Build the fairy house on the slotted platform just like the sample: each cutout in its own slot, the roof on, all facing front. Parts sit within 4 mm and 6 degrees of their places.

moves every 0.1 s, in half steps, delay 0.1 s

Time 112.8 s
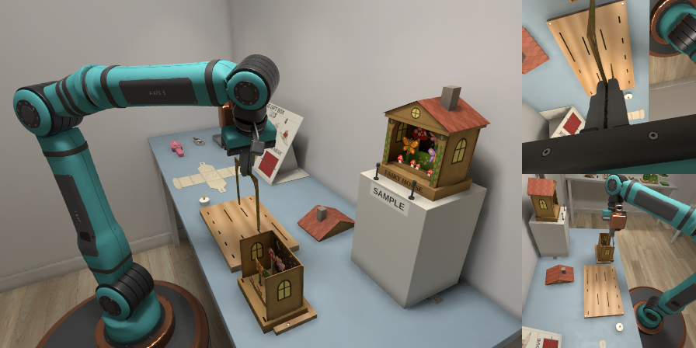C526 R488577420487595530409500458001

R495494359
R495514363
R496548384
R497584411
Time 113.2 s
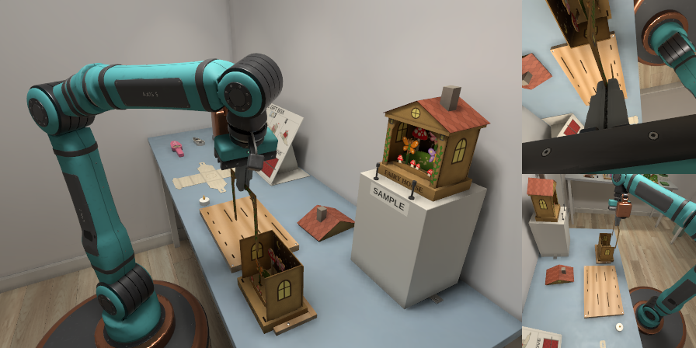C526 R487574395487595530409500458001

R496612446
R498628475498498499500
R505626494
R513614506
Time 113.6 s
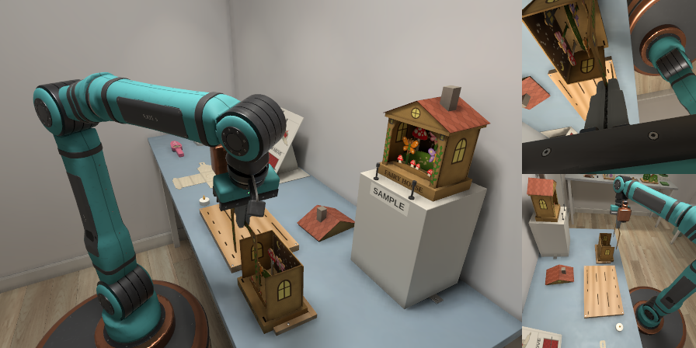C526 R487590383486595530409500458001

R514590507
R510566507
R505536504
hold
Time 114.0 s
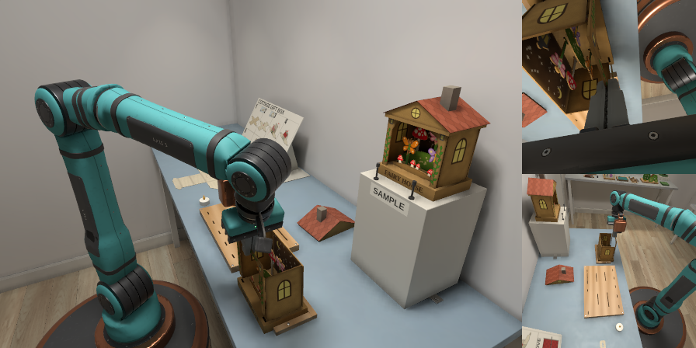C526 R490607384486595529410500457001

R499504502
hold
hold
hold
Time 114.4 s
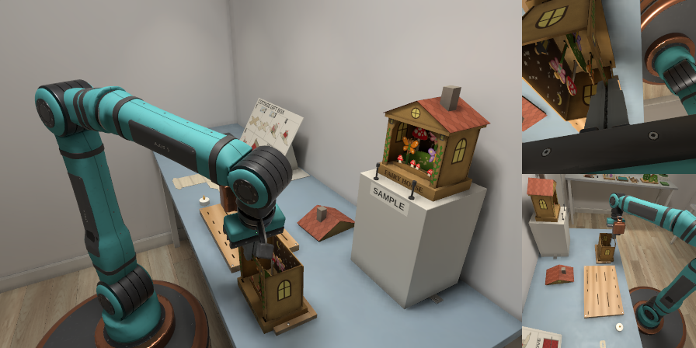C526 R490609384487595529409500458001

R497500501
R497502501
R497506501
R497510501
R497514501
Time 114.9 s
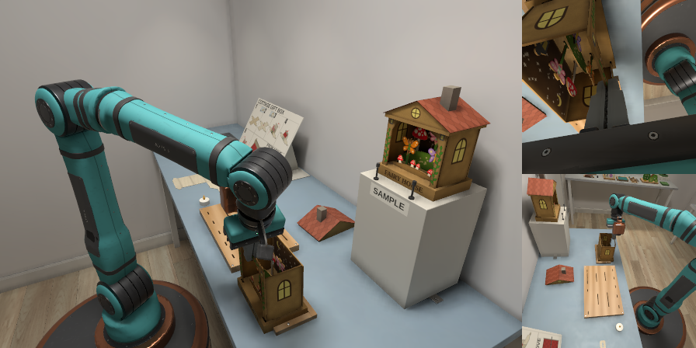C526 R490610385487595529409500458001

R497518501
R497522501
R498522499499500502500
R500516500
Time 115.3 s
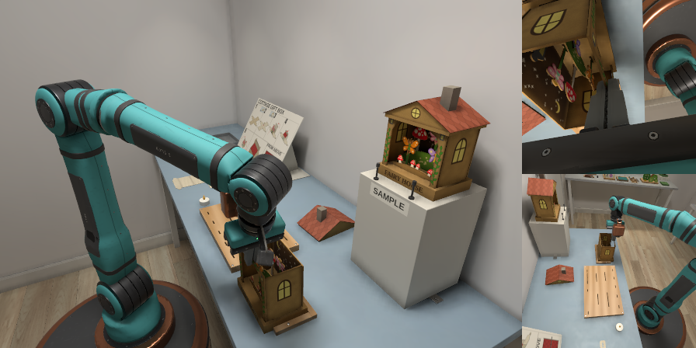C526 R490613385487595529409500458001

hold
hold
R497498501
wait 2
R497498501500500500514
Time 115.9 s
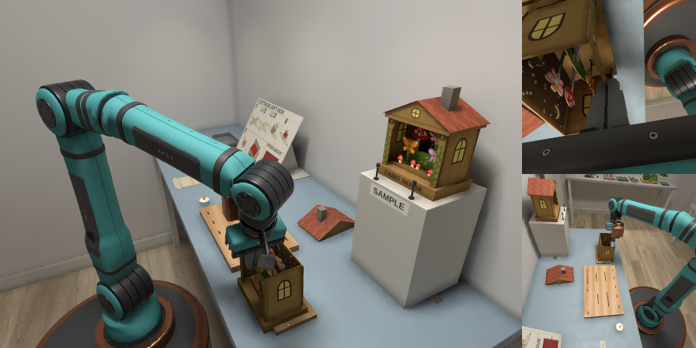C526 R490615385486595528409499458001

hold
hold
hold
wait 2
R497478501
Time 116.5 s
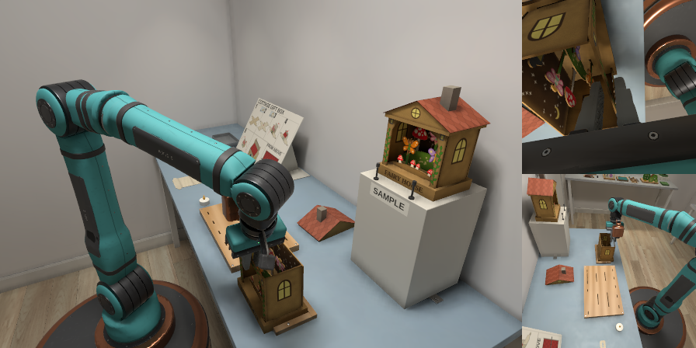C526 R490615385486595529409499458015

R498458504500502500527
R508444517500512500500
R518444533500524500500
R528456550500536500500
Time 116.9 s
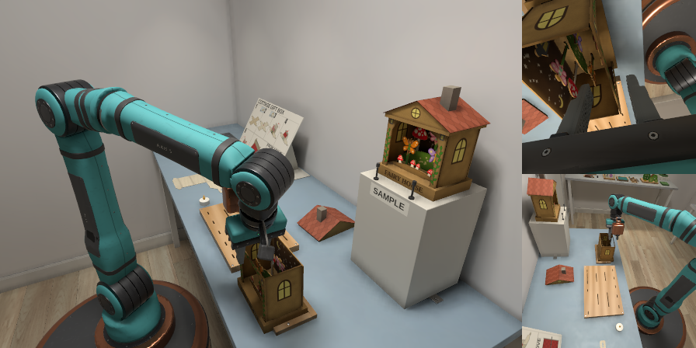C526 R491609386486595529408499461042

R533470557500546500500
R534484560501550498500
R532492558501552498500
R530496555502552498500
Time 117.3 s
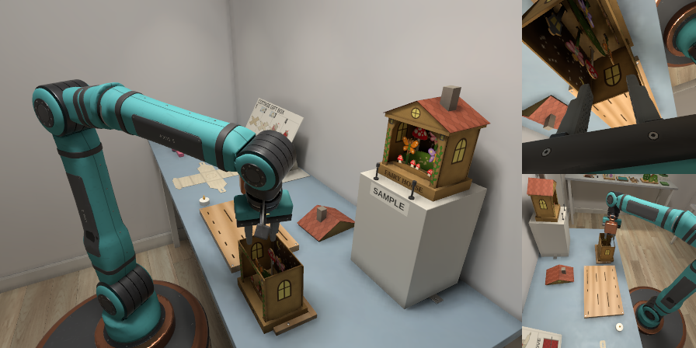C526 R497605395494595531401499484042

R530496552502552498500
R530498548502552498500
R527498547502552498500
R525500546500552498500
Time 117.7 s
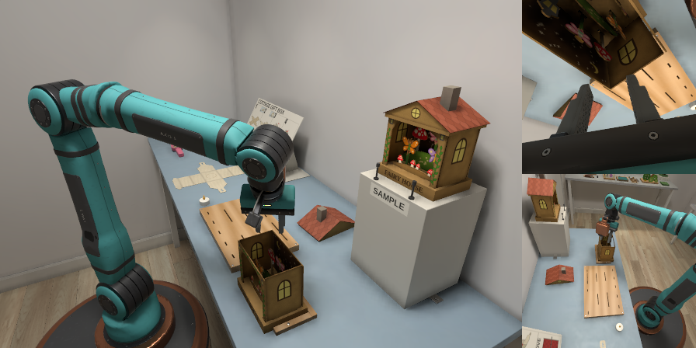C526 R502605403503595532401499513042

R524500545500552498500
R523500544500550500500
R524500542502550499500
R524500542501552497500
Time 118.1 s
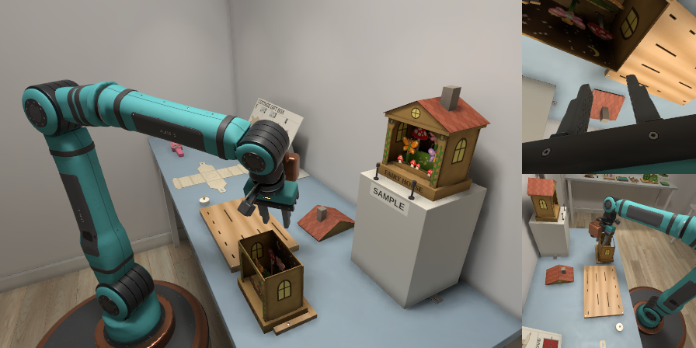C526 R506605410512595530409499541042

R522500540501552497500
R522500541501552497500
R522502538502552499500
R521502539502552499500
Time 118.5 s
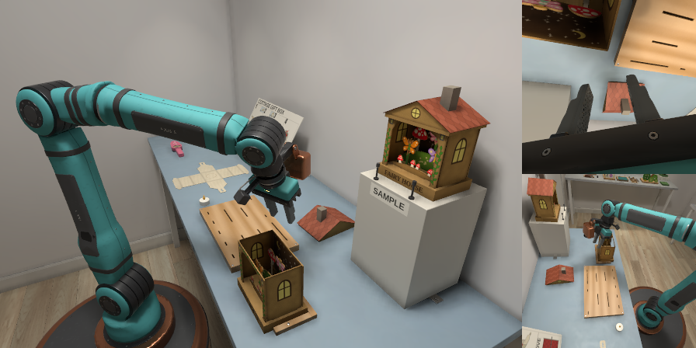C526 R510606416521595525425499566042

R521502540500552497500
R520502540499550499500
R522502540498550499500
R522502539501550498500
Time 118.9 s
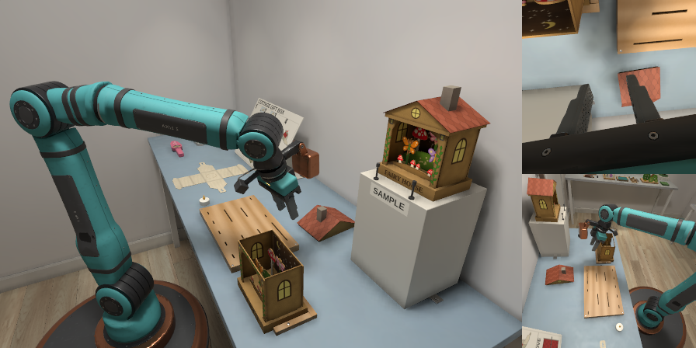C526 R514607423527595518447499584042

R522502538501552498500
R522502537501552498500
R521504539501552498500
R523504539501552498500
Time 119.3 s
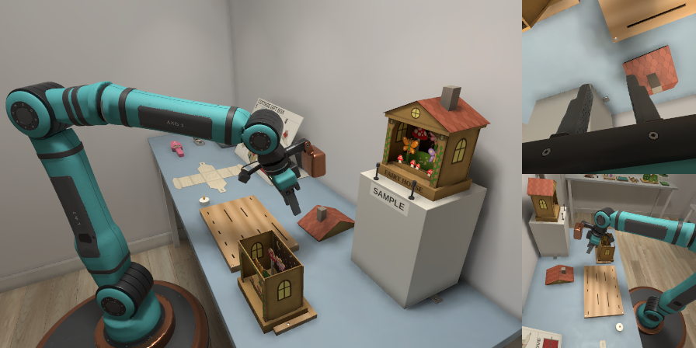C526 R518607429532594509473499596042

R523504541500552498500
R524504540500552500500
R522504540500552500500
R523504540500552498500
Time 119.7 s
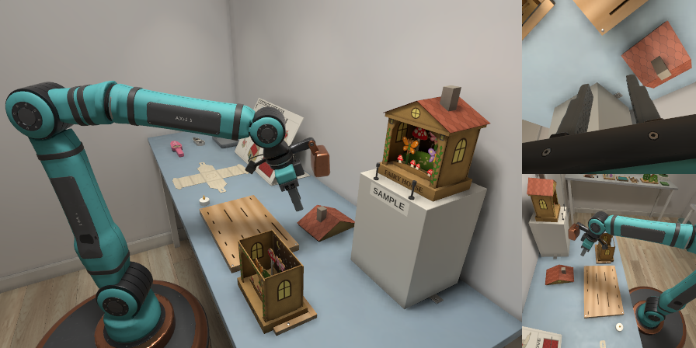C526 R522608435533594500502499600042

R524504541500552498500
R524504543500550498500
R525506544500550500500
R525506545500552500500
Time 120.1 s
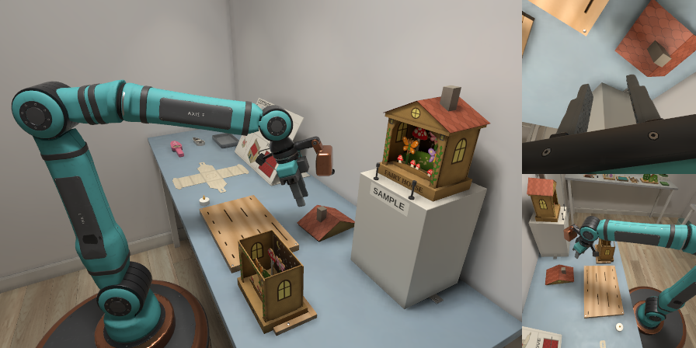C526 R526610442532594490530499595042

R526508544500552500500
R527508547499552498500
R528510548499552498500
R530512552499552498500
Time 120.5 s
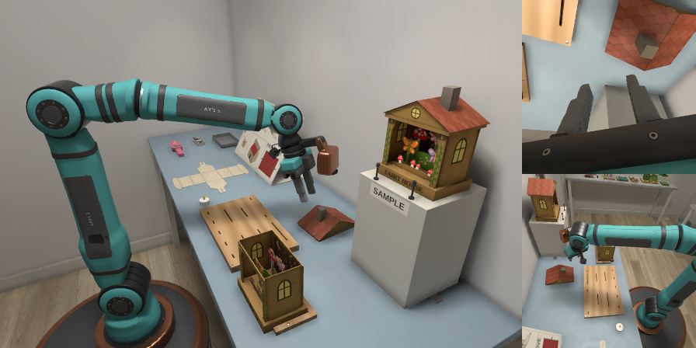C526 R531611449528594481556500583042

R533516555500552500500
R534520558500550500500
R534526557499546501500
R527530548500538500500
